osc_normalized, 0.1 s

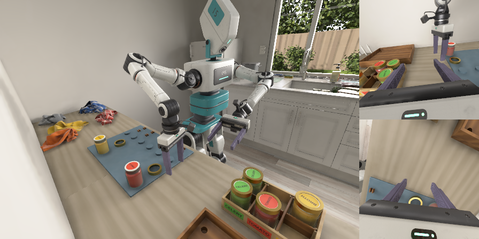R 279 -562 953, 1 0 -100, 25 -97 1, 83. L 383 -379 1022, 9 -96 -27, -100 -9 2, 100. Base. Camera 714 -909 1419, -68 61 -42, 69 72 -7

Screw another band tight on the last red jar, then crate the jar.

[-0.125, -0.027, -0.034, -0.003, 0.003, 0.312, -0.30, 0.000, 0.000, 0.000, 0.000, 0.000, 0.000, -0.55, 0.000, 0.000, 0.000]
